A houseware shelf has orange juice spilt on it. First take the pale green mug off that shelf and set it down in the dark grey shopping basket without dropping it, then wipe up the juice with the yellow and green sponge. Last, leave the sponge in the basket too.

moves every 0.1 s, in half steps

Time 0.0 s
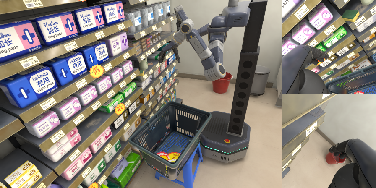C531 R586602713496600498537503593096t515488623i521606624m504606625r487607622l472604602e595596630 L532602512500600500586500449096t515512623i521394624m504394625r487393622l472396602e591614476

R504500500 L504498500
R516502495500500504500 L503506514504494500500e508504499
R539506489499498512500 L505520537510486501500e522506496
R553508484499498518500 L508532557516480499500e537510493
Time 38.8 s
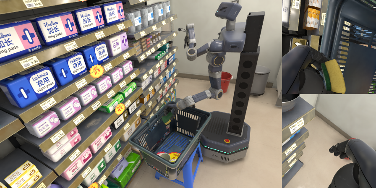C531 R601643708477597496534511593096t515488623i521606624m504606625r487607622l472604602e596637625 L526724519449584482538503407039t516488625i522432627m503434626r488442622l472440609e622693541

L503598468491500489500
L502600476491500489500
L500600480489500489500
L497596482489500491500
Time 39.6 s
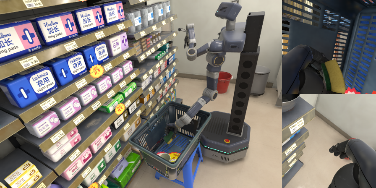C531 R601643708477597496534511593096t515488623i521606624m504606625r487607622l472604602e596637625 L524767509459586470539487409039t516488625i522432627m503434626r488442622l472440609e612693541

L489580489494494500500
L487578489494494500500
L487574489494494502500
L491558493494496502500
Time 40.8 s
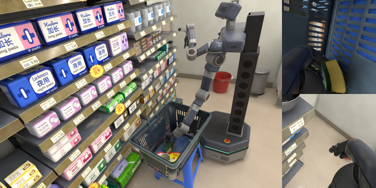C531 R601643708477597496534511593096t515488623i521606624m504606625r487607622l472604602e596637625 L521788506462584463544481412039t516488625i522432627m503434626r488442622l472440609e596691537

L500500500
hold
hold
hold
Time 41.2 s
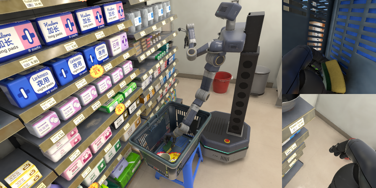C531 R601643708477597496534511593096t515488623i521606624m504606625r487607622l472604602e596637625 L520788506462584463544481412039t516488625i522432627m503434626r488442622l472440609e596691536

Lt499494499i499502499m501501499r499497500l500497501
Lt499502500i500490500m500489500r499487502l499486502
Lt499510500i500478500m500476500r500474502l499472500
Lt500512500i500477499m500481500r501470500l501475498
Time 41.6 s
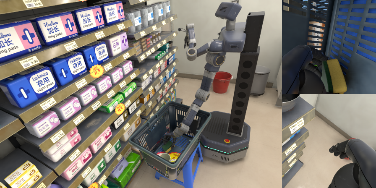C531 R601643708477597496534511593096t515488623i521606624m504606625r487607622l472604602e596637625 L520789506462584463544481412063t515494625i521416627m503417627r487423624l471419611e596691536

Lt500511499i499482498m501480498l501482496
Lt500505499i500493498m501491498r500487498l502491497
hold
Li500501500
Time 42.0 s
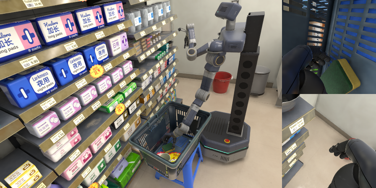C531 R601643708477597496534511593096t515488623i521606624m504606625r487607622l472604602e596637625 L520789506462585463544481412081t515501624i521405625m504405625r488406622l473406607e596691536

L502482496
L505454492502502500500
L507426491502504500500
L509404489502504498500
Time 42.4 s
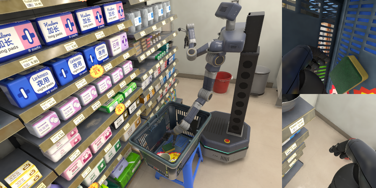C531 R601643708477597496534511593096t515488623i521606624m504606625r487607622l472604602e596637625 L521777505461585464543482411081t515502624i521405625m504405625r488405622l473406607e602692539

L507392489504504498500
L505390490
L502390494502502498500
L502390496
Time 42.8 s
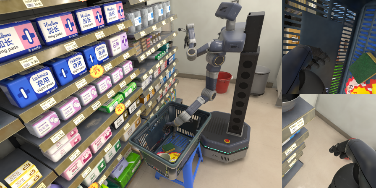C531 R601643708477597497534511593096t515488623i521606624m504606625r487607622l472604602e596637625 L522753503461586467541484410081t515502624i521405625m504405625r488405622l473406607e609693540

L502390498
L500390502498500500500
L498390506
L498390506
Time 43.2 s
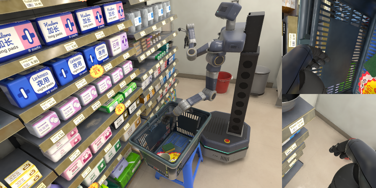C531 R601643708477597496534511593096t515488623i521606624m504606625r487607622l472604602e596637625 L522728504461586466541483410081t515502624i521405625m504405625r488405622l473406607e609693540

L500396504498498500500
L500406504
L500422504
L500440502
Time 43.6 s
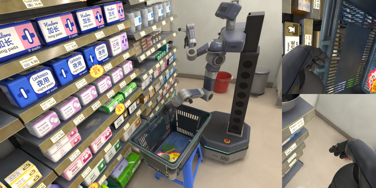C531 R601643708477597496534511593096t515488623i521606624m504606625r487607622l472604602e596637625 L522709504462585465541482411081t515502624i521405625m504405625r488405622l473406607e603692539

L500462500
hold
hold
hold
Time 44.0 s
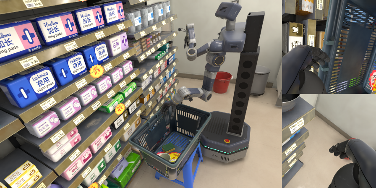C531 R601643708477597496534511593096t515488623i521606624m504606625r487607622l472604602e596637625 L522706504462586465541482411081t515502624i521405625m504405625r488405622l473406607e600692539

L502498500
hold
hold
hold
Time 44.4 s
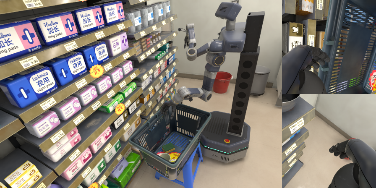C531 R601643708477597496534511593096t515488623i521606624m504606625r487607622l472604602e596637625 L522706504462586465541482411081t515502624i521405625m504405625r488405622l473406607e600692539

hold
hold
hold
hold
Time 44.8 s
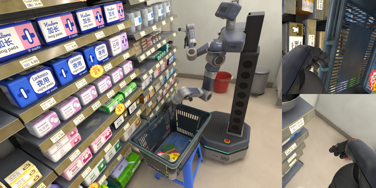C531 R601643708477597496534511593096t515488623i521606624m504606625r487607622l472604602e596637625 L522706504462586465541482411081t515502624i521405625m504405625r488405622l473406607e600692539

hold
hold
hold
hold
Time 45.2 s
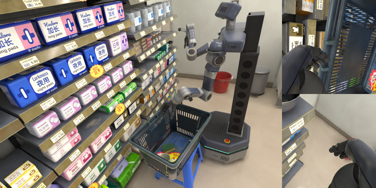C531 R601643708477597496534511593096t515488623i521606624m504606625r487607622l472604602e596637625 L522706504462586465541482411081t515502624i521405625m504405625r488405622l473406607e600692539

done
